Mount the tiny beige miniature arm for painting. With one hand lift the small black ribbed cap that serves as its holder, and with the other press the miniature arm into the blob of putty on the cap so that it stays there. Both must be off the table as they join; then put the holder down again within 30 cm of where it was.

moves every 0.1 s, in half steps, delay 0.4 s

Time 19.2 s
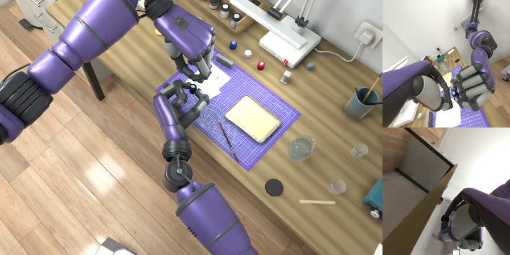C564 R507744409559500581419500559008t530558695i531605698m511579609r482575598l461573589e559740231 L506737411518597485420523556000t530430695i533410698m512421610r483425598l461427589e390689358

hold
hold
L498498497501500502500
L501498497504500502500
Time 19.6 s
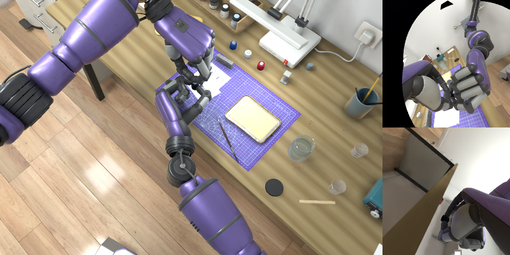C564 R508744411558500581419500558008t530558695i531605698m511579609r482575598l461573589e560739231 L506738411518597485420523556000t529430695i532410698m512422612r483426600l462427590e390690358

L504498495507500508500
L506498494508500509500
L504496495508502509500t499497499r499500501l501500501
L502498496r499500500l501500500
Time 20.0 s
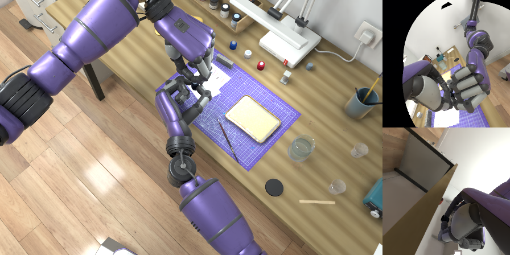C564 R508744411558500582418500558008t530558695i531605698m511579609r482575598l461573589e560739231 L506738411517598486420522556000t529430696i532410698m512422613r483426600l462428591e390690358

L501498497502500503500l501500500
hold
Lt500498499
hold
